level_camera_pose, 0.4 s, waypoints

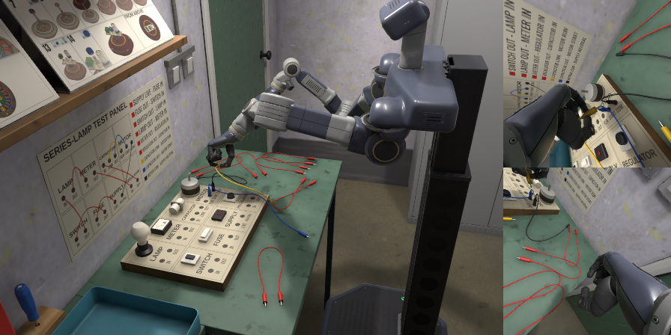R 20 714 1627, 0 100 0, -99 0 -12, 10, tips 17 29 106, 18 65 108, 6 43 74, -10 40 67, -21 39 60. L -151 739 1289, -16 88 -44, 94 0 -34, 0, tips 18 -36 105, 19 -56 107, 7 -45 63, -10 -43 56, -22 -42 51. Base. Camera 874, -2 50 87, 100 5 0
R505679657500600500401500488010t500500500i500500500m500500500r500500500l500500500 L462685572484588456594500466000t500500500i500500500m500500500r500500500l500500500 B500500500

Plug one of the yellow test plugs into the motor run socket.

Rt500499500 L454686568461581457574500433000t502487493i503513492r500501500l501500500
